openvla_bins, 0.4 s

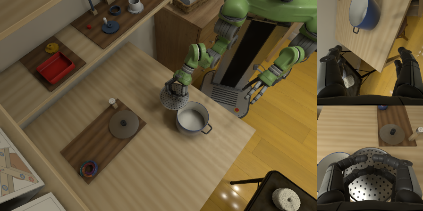R 71 -50 985, -44 79 44, -76 -58 29, 7, tips 18 -12 130, 18 11 131, -18 12 131, -18 -12 131. L 466 -55 971, -55 68 48, 32 -36 88, 126, tips 18 74 147, 18 -74 147, -18 -74 147, -18 74 147. Base. Camera 1079, -4 -41 -91

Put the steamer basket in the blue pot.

125 130 129 129 128 128 15 128 128 128 128 128 128 128 129 128 128 128 128 125 130 128 129 128 128 255 128 128 128 128 128 128 128 128 128 128 128 128 130 127 128
